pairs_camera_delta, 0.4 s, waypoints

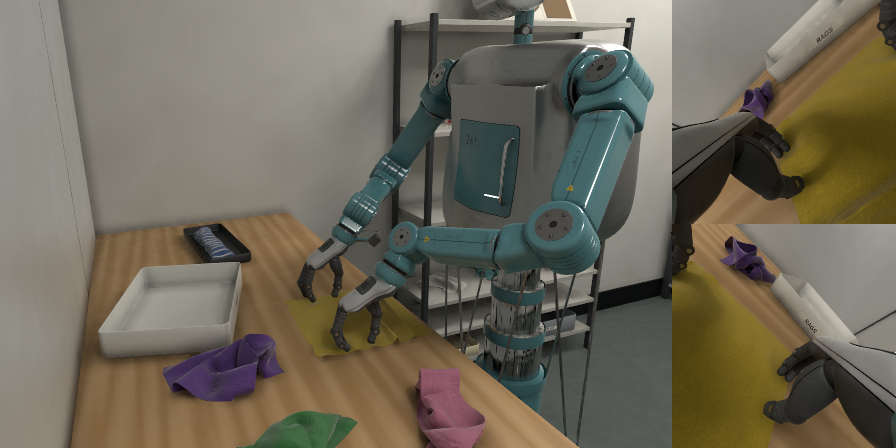R -31 169 1248, 2 96 28, -94 11 -31, 41, tips 14 18 124, 21 74 125, 4 75 125. L 44 231 1034, 2 96 29, 94 -11 31, 40, tips 15 -20 124, 21 -75 125, 4 -75 125. Base. Camera 532, -2 -96 -29

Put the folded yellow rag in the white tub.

R: position x=+3 y=+3 z=+2 rotation rx=+0.1 ry=-0.3 rz=-0.2 grip=-34 thumb thumb_x=+3 thumb_y=+26 thumb_z=-6 index index_x=-1 index_y=-16 index_z=-4 middle middle_x=+0 middle_y=-9 middle_z=-2 | L: position x=+4 y=+3 z=+2 rotation rx=+0.1 ry=-0.4 rz=-0.3 grip=-39 thumb thumb_x=+2 thumb_y=-25 thumb_z=-6 index index_x=+0 index_y=+18 index_z=-3 middle middle_x=+0 middle_y=+11 middle_z=-2 | base forward=+0 left=-1 turn_left=+0.0
